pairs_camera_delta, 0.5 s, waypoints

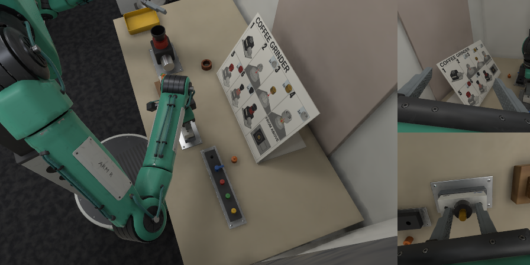R -48 -41 994, 8 43 90, -40 -81 42, 41. L -87 -452 919, 83 51 -23, -52 85 2, 110. Base. Camera 944, -6 -44 -90

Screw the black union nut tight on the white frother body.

R: position x=-1 y=+0 z=+0 rotation rx=-5.6 ry=-29.2 rz=-60.6 | L: position x=+0 y=+0 z=+0 | base forward=+0 left=+0 turn_left=+0.0
